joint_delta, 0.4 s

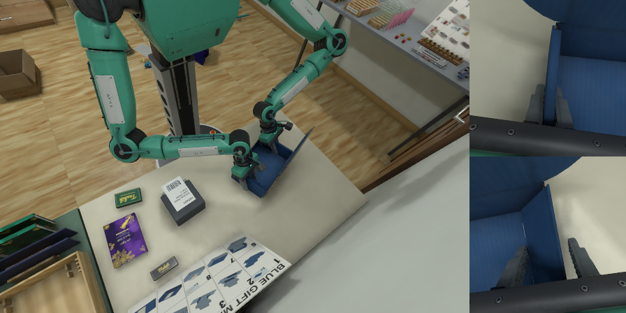R joints 25 18 -53 99 15 -82 38, 552 -50 840, 39 7 -92, 27 -96 4, 56. L joints 60 34 -110 109 22 -79 109, 496 157 823, 48 17 -86, 23 -97 -6, 11. Torso joints 772. Base. Camera 749 -364 1613, -36 37 -86, 61 79 9

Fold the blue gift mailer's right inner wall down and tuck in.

R483513487509414540532466 L491490488487474487509497 T499 B500500500
